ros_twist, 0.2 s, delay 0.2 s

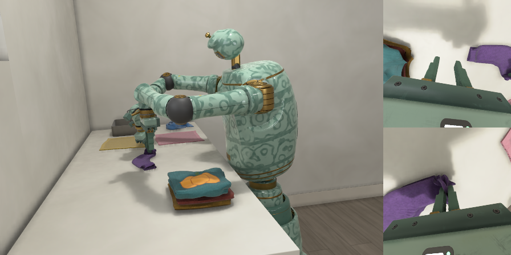R 501 -230 833, -19 -27 -95, -56 -76 33, 7. L 500 72 933, 0 0 -100, 17 -99 0, 35. Base. Camera 506 1372 1282, -13 -97 -22, -99 15 -6

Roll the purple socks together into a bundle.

right_twist: {linear: {x: 0.018, y: 0.019, z: 0.014}, angular: {x: -0.40, y: 0.30, z: 0.00}}
right_gripper: {position: 0.007}
left_twist: {linear: {x: 0.000, y: 0.000, z: 0.000}, angular: {x: 0.00, y: 0.00, z: 0.00}}
left_gripper: {position: 0.035}
cmd_vel: {linear: {x: 0.000, y: 0.000}, angular: {z: 0.00}}
